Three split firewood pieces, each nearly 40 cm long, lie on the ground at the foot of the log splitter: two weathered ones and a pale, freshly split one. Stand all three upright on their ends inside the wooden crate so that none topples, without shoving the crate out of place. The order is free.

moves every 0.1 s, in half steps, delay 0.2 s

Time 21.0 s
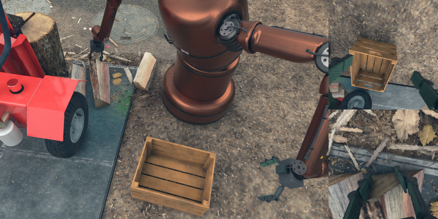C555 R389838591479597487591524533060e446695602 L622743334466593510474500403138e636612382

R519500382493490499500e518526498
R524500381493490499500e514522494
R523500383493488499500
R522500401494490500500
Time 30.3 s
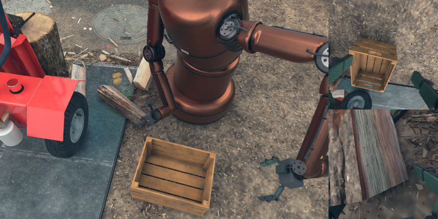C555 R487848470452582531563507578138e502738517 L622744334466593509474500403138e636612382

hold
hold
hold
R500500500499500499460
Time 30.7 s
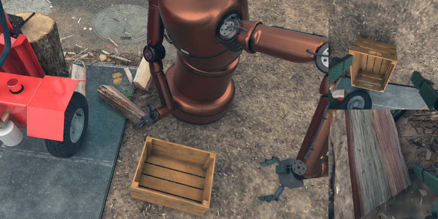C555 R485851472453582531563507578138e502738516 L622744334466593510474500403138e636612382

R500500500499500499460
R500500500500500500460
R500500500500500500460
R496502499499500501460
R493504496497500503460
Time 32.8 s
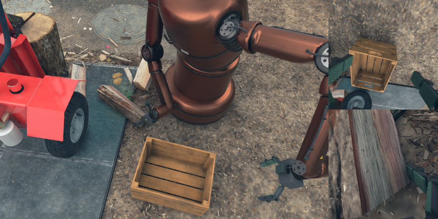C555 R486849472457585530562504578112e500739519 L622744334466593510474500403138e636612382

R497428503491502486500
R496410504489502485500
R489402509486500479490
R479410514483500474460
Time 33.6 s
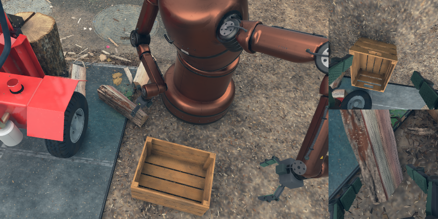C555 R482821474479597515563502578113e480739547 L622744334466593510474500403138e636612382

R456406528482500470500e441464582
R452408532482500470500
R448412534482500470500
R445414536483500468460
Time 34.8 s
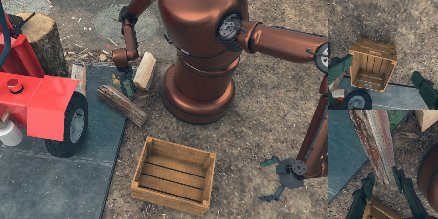C555 R466790484514599493563497578042e460725578 L622744334466593510474500403138e636612382

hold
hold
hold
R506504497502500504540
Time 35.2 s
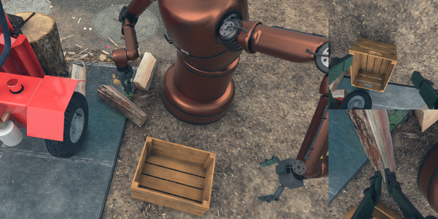C555 R466790484514599493563497578006e460725578 L622744334466593510474500403138e636612382

R514510491503500508540
R529522480506500514540
R543534471511500521540
R559550462515498528540
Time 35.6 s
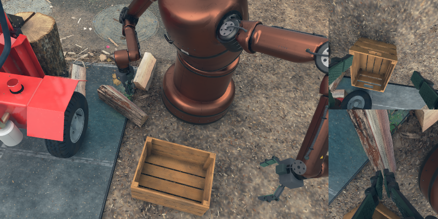C555 R467791483511599494563498578010e461725577 L622744334466593509474500403138e636612382

R569562457517498535540
R570576453517498535540
R567588456516498533540
R558598461514498529540
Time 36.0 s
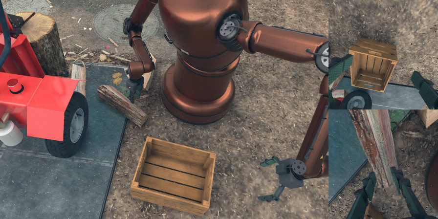C555 R478800477494600504562501578045e467733565 L622744334466593509474500403138e636612382

R551600468511498526540
R541590473508498521540
R534574477506498517540
R525550485503500511540
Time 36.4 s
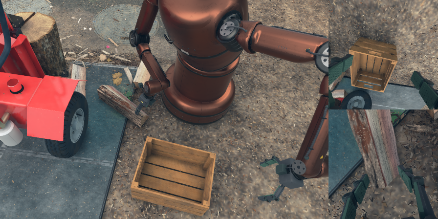C555 R488818470476596513561505579081e479739547 L622744334466593509474500403138e636612382

R517532491502500507540
R507516495500500503535
hold
hold
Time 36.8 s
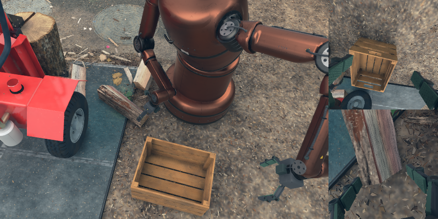C555 R492827467469594516561507579117e486741538 L622744334466593509474500403138e636612382

hold
hold
R499506501
R497516500500502500500
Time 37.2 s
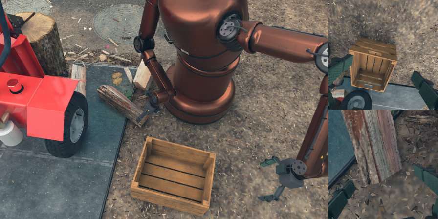C555 R492828467469594515560507579138e486741537 L622744334466593510474500403138e636612382

R493534502500504500500
R489548503500506500500
R486556506
R486558506
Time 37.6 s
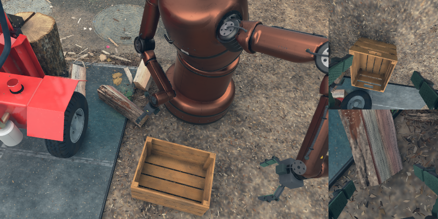C555 R492831467469594516562507578138e487741537 L622744334466593510474500403138e636612382

R488554508
R489550509
R488542510
R488534510
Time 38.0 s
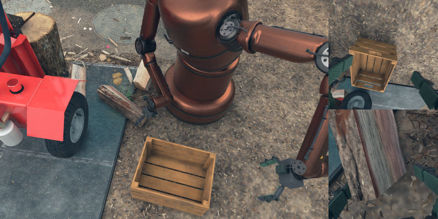C555 R489842468469594517563507578138e489741534 L622744334466593510474500403138e636612382

R486528512
R485524513
R486522512
R489518509
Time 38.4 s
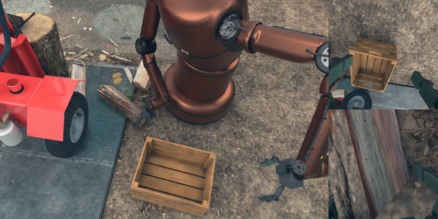C555 R487848470469594516563507578138e489741533 L622744334466593510474500403138e636612382

hold
R494514513
hold
R495512514
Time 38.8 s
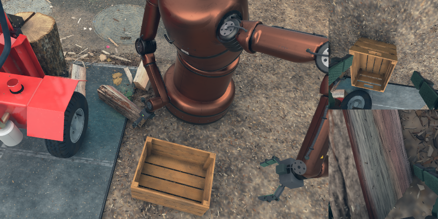C555 R486850470469594515562509578138e489741533 L622744334466593509474500403138e636612382

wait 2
R495512514503502500460
R495512514503502500460
R495512514504502498460
R496512516504502498460
R496512516501502499460
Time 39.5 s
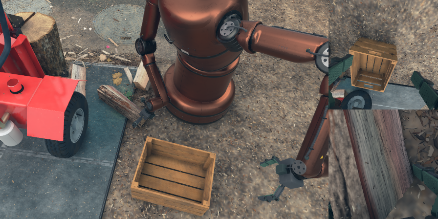C555 R485849470468594515562509578133e489741533 L622744334466593510474500403138e636612382

R495512514500502500490
R491512513497500500490
R489512512496500502490
R488510510493500502490
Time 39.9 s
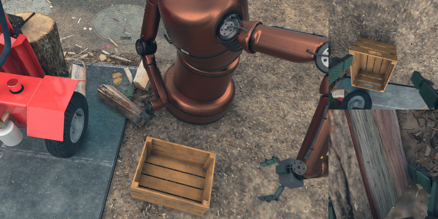C555 R486850470470594519563505577120e490741531 L622744334466593509474500403138e636612382

R485510511492498503490
R483510509490498505490
R483510509487498505490
R482510508486498506490
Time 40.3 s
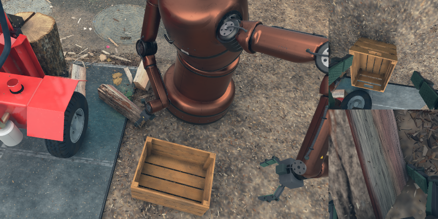C555 R487850471472593522564501577112e490741530 L622744334466593510474500403138e636612382

R482510508487498505490
R482510508486498506490
hold
hold
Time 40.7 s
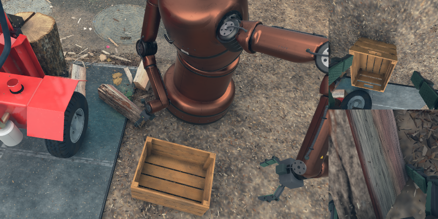C555 R487850471472594522564501577111e491741529 L622743334466593509474500403138e636612382

hold
R485506508489498506500
R485502508490498505500
R489494506492498503500
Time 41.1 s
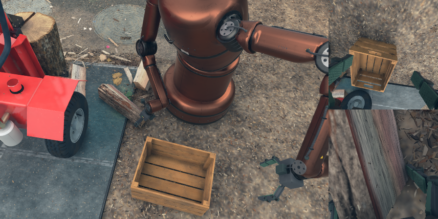C555 R487850470473594521564502577111e490741530 L622744334466593510474500403138e636612382

R493486505493498502500
R494480503493500502500
R496476502493500505500
R497472500493502507500
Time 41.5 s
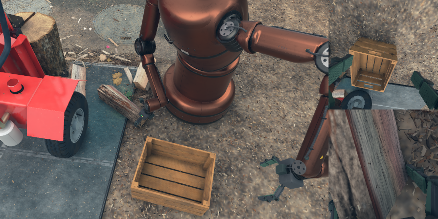C555 R487849471478595520564499577111e488741532 L622744334466593510474500403138e636612382

R497462500494502503500e481498524
R496454499494502500500
R493450499493502499500
R494442500493502499500
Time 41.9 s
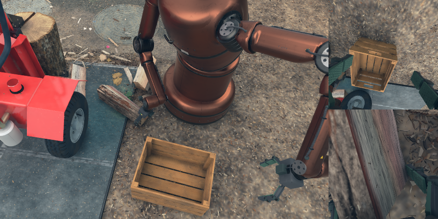C555 R487845471481597518563498577111e485741536 L622743334466593510474500403138e636612382

R494448500492502500500
R494458500
R497474500496502507500
hold
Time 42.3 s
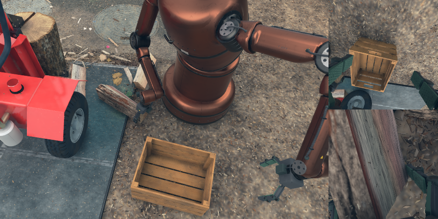C555 R486837471487598514563498577111e480740543 L622743334466593510474500403138e636612382

R499488499
R499490499496502507500
hold
hold
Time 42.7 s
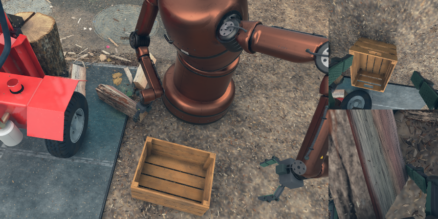C555 R486835471487598514563497577111e479739544 L622744334466593510474500403138e636612382

R499488499495502506500
R497482500493502505500
R496470502492502503500
R493460505490502499500
R490450505487502496500
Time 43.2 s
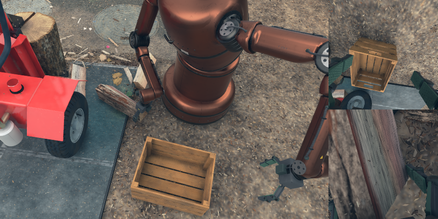C555 R486835471488598514564497577111e479739544 L622744334466593510474500403138e636612382

R488442508487502494500
R486438509485502492500
R483434509485502489500
R478428512484504488500
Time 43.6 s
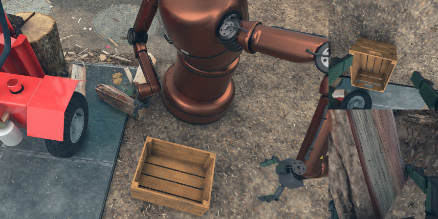C555 R485828472494599509563496577111e475738550 L622744334466593510474500403138e636612382

R474422514484504485500
R468414520481504482500
R463410523479504481500
R457410529481504480500
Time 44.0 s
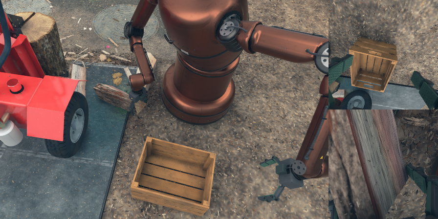C555 R481816474506600502563495578111e468734560 L622744334466593510474500403138e636612382

R453412530481504480500
R451414533481504480500
R446418535482504481500
R444420538482504481500
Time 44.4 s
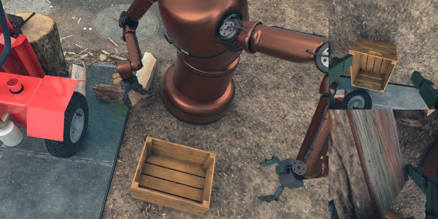C555 R475801478523597491562492578111e459726573 L622744334466593510474500403138e636612382

R440424540481504480500
R437428543482506478500
R434432545482506478500
R431438546483506480500
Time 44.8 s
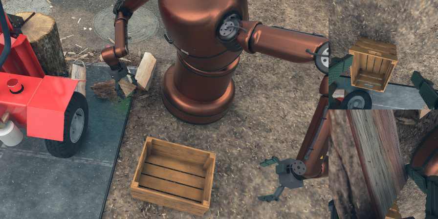C555 R465787484539590481561491579111e451715585 L622744334466593510474500403138e636612382

R429442549485504481500
R427446550486504482500
R423450552491504486500
R424458550494504492500
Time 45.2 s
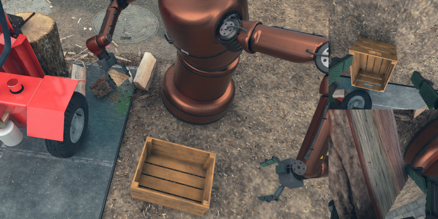C555 R454775492553579471559490580111e447704594 L622744334466593510474500403138e636612382

R429464549496502496500
R438472544496502496500
R445480539497502497500
R451484536499504499500
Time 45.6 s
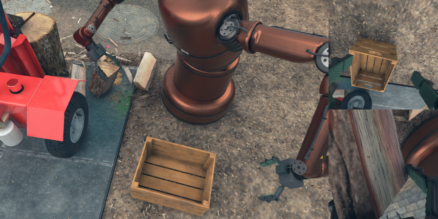C555 R441767500561572467558488581111e443697597 L622744334466593510474500403138e636612382

R455488535499504499500
R456490533499504499500
R456494533497502497500
R456496533497502497500
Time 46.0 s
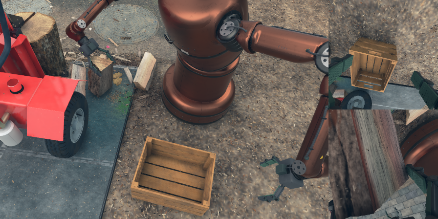C555 R431763505563570466557488581111e441693597 L622744334466593510474500403138e636612382

R458496535
R463500531499504499500
R469502528497504500500
R477504522499502499500
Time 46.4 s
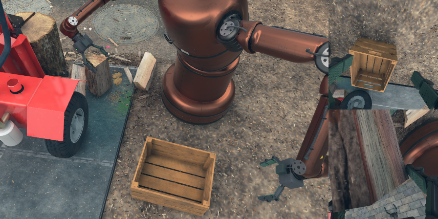C555 R423761510566567466556487582111e439692596 L622744334466593510474500403138e636612382

R485506516
R495506512
hold
hold
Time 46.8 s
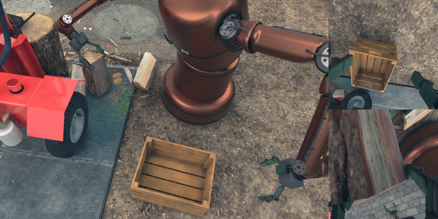C555 R418760514567566466555487582111e437692594 L622744334466593510474500403138e636612382

hold
R499494501500500500500
hold
hold
hold
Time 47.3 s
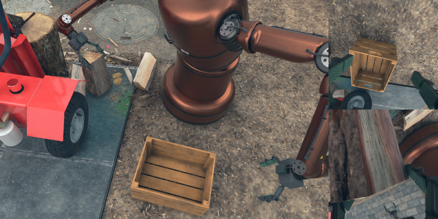C555 R417760514567566466555487582111e437691594 L622744334466593510474500403138e636612382

hold
hold
R499492501500500500500
hold
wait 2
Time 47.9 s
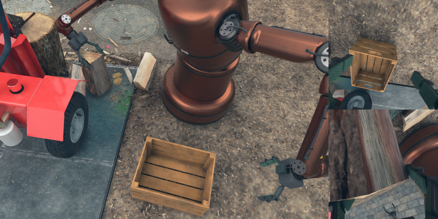C555 R417760514567567467554486583111e437691593 L622743334466593509474500403138e636612382

hold
R504498498499504499527
hold
R503498500
R500502503500502500500
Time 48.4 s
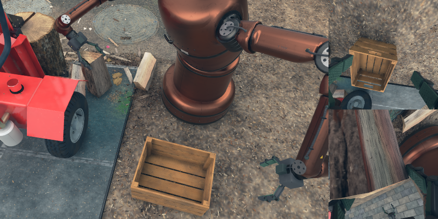C555 R417760514567567468553486584111e436691593 L622743334466593509474500403138e636612382

hold
hold
R501500501
hold
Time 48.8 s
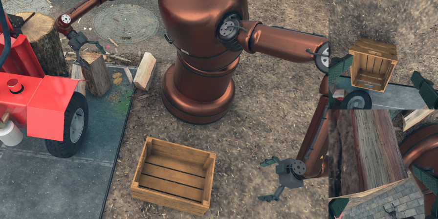C555 R417760514567566467554487583138e437691593 L622744334466593510474500403138e636612382

hold
hold
R499500501500502500500
R500500506499504501500
R496496510497506500500
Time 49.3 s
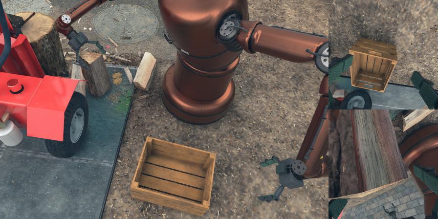C555 R417760514567566467554487583138e437691594 L622744334466593510474500403138e636612382

R487478518
R471460520
R460446517501502501500
R459442509507506507500
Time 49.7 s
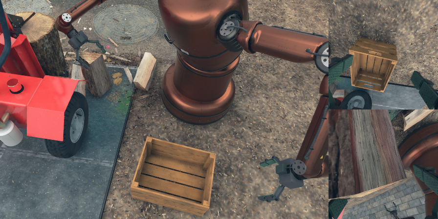C555 R416759516566566465556488582138e438690596 L622744334466593509474500403138e636612382

R463452493516514512500
R471462479524520519500
R479474470528522520500
R484480467528524520500
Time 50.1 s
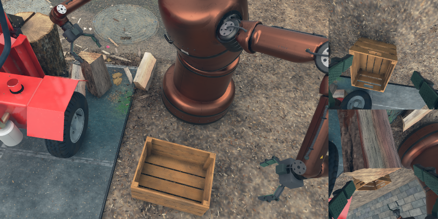C555 R409750518562570465560486579138e435684597 L622743334466593509474500403138e636612382

R487486467526526521500
R489488471526526521500
R490490475525526520500
R491488481524528519500
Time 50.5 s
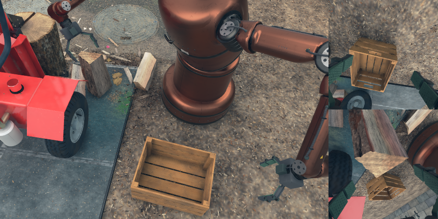C555 R406746512548583470573482566138e433678598 L622744334466593509474500403138e636612382

R492490485524530519500
R492492490522532517500
R494494495521534516500
R496496499519536515500
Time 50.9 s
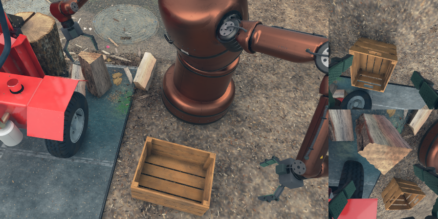C555 R404744508532592477585482549138e432674598 L622744334466593509474500403138e636612382

R497498503518536513500
R500500506516536512500
R503504508513538512500
R506504511512540511500
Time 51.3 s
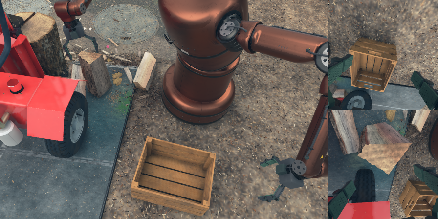C555 R403743507519597484595486527138e431671598 L622744334466593509474500403138e636612382

R508506515510540509500
R506508517509540511497
R506508517509540511500
R508510518509540511500
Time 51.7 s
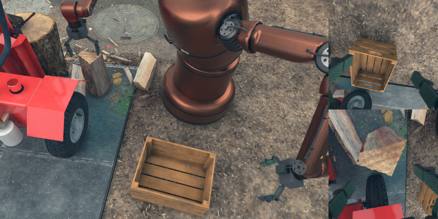C555 R404744509509599488600491502138e432670600 L622743334466593509474500403138e636612382

R508508518509540508500
R508508518509540508500
R506506517510540509500
R505506515510536509500
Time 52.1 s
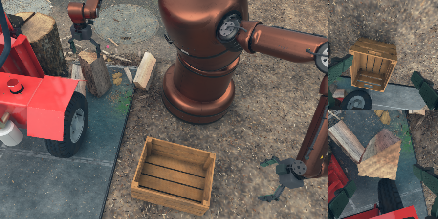C555 R405746512500600493597499477135e433670602 L622744334466593509474500403138e636612382

R503504511509528508500
R502502507506518505500
hold
R501500501501504501500
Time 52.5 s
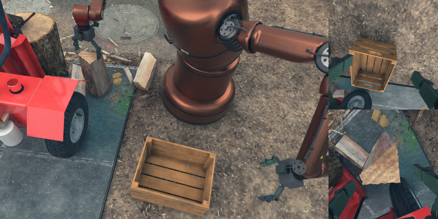C555 R406747515493600500589506456135e434672601 L622744334466593509474500403138e636612382

hold
hold
hold
R499508501500500500495
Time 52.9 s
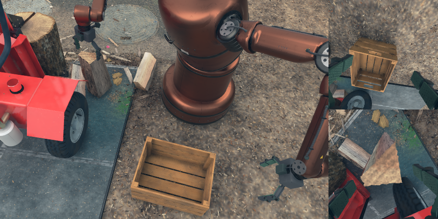C555 R406747515492600501587508452135e434673601 L622743334466593510474500403138e636612382

R497520503500502500500
R495540506500506500500
R492556509500508500500
R492564509500508500500
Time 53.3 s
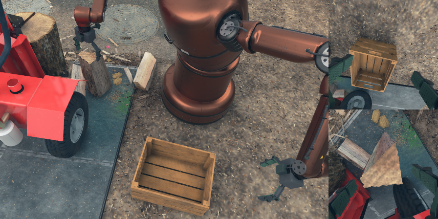C555 R406749516492600502587508451130e434674601 L622744334466593509474500403138e636612382

R492564506
R494558503
R496554502
R496542502
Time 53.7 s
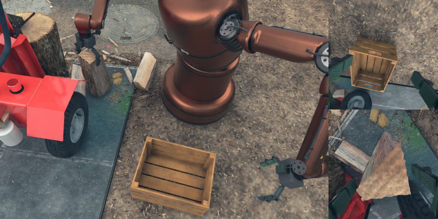C555 R404760517493600502585507448130e436680600 L622744334466593510474500403138e636612382

R499532501
R499516501
hold
hold
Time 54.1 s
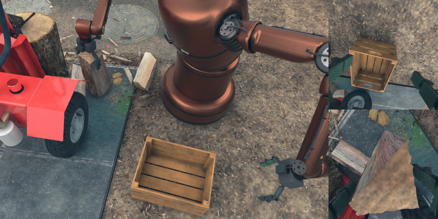C555 R404768517492600502585508448130e437685599 L622743334466593510474500403138e636612382

R500500500
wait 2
R500500500500500500460
R500500500500500500460
R500498500500500500460
R501498501500500500460
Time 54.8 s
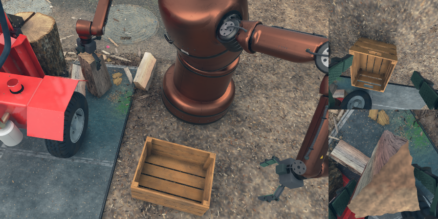C555 R404769517492600502585508448128e437685599 L622743334466593509474500403138e636612382

R500498500500500500460
R503500500500500500460
R503502500499500499490
R503502500499500499490
